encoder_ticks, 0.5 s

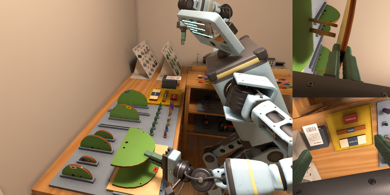R joints 26 142 42 105 149 -98 42, 352 -251 395, 0 0 -100, 0 100 0, 110. L joints 126 120 -119 119 29 24 -47, 416 496 119, 94 -35 -3, 3 -2 100, 7. Torso joints 353. Base. Camera 288 1016 635, 21 -86 -46, -97 -23 -2
2345,3663,2523,3241,3742,935,2528,110,3486,3411,692,3407,2377,2326,1508,7,353,0,0,2048

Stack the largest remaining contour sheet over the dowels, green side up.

2345,3663,2523,3241,3742,935,2528,110,3508,3408,656,3395,2384,2335,1486,0,353,0,0,2048
